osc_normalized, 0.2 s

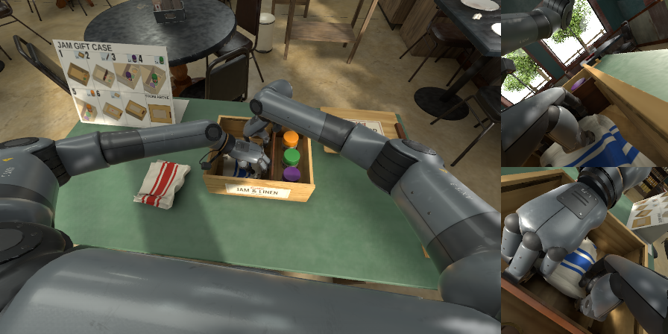R 581 40 39, 1 -31 -95, -3 95 -31, 22, tips 17 28 123, 25 66 124, 6 66 124, -13 40 66. L 471 35 40, 1 -30 -95, -2 95 -30, 21, tips 17 -29 124, 25 -66 125, 6 -65 125, -13 -40 66. Base. Head 8 58. Camera 119 10 627, 52 7 -85, 14 -99 0

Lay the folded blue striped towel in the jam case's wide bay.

[0.000, 0.000, 0.000, 0.000, 0.000, 0.000, 0.58, 0.001, 0.007, 0.000, 0.000, -0.014, -0.001, 0.000, -0.010, 0.003, 0.000, 0.000, 0.000, 0.000, 0.000, 0.000, 0.000, 0.000, 0.000, 0.56, 0.000, 0.000, 0.000, 0.000, 0.011, -0.005, 0.000, 0.009, -0.001, 0.000, 0.000, 0.000, 0.000, 0.000, 0.000, 0.000, 0.000]
